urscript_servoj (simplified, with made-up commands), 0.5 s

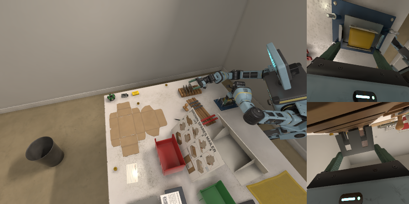R joints 99 20 -55 68 -144 23 21, 819 -78 94, 86 48 -18, -49 87 1, 96. L joints 136 22 -92 108 100 -89 24, 458 45 63, -1 -1 -100, -88 -48 1, 100. Torso joints 261. Base. Camera 897 1072 1107, 18 -63 -75, -97 -24 -3
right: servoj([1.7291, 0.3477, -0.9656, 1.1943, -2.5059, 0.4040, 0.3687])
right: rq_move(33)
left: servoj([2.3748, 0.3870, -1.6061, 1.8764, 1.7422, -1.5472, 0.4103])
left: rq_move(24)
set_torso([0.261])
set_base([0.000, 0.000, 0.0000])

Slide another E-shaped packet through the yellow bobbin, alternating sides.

right: servoj([1.8845, 0.3835, -0.9601, 1.2715, -2.3888, 0.5781, 0.3833])
right: rq_move(65)
left: servoj([2.4737, 0.3839, -1.5110, 1.8182, 1.8675, -1.6594, 0.3822])
set_torso([0.263])
